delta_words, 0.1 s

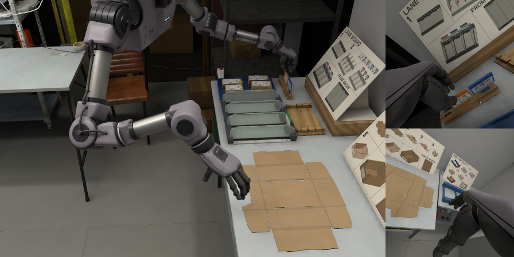R 73 746 756, 0 100 0, 93 0 -38, 96, tips 15 -12 123, 26 105 124, 5 106 125, -16 106 122, -40 102 103. L 470 906 1738, 5 100 0, -100 5 -4, 14, tips 15 -32 124, 22 -62 126, 5 -61 125, -12 -62 122, -31 -63 109. Base. Camera 1016, -1 59 81, 100 2 0

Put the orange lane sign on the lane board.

R right 0 L left 1 down 4t500500500i500500500m500499500r500500500l500501500 B500500500
